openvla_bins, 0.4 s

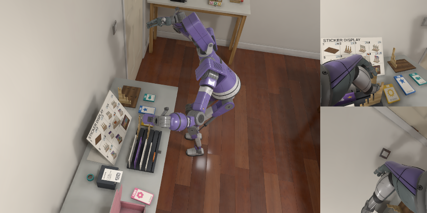R -41 -589 2019, -57 56 -60, -81 -24 54, 96, tips 15 -12 123, 21 106 124, 4 106 125, -13 107 122. L -71 78 1868, 1 10 99, 99 16 -2, 24, tips 15 -28 124, 24 -66 125, 6 -66 125, -10 -40 66. Base. Camera 1675, 5 -65 -76

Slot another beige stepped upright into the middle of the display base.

128 128 128 128 128 128 255 128 128 128 128 128 128 128 128 128 128 128 128 128 140 160 128 128 128 63 128 128 128 128 128 128 128 128 128 128 128 128 128 128 128
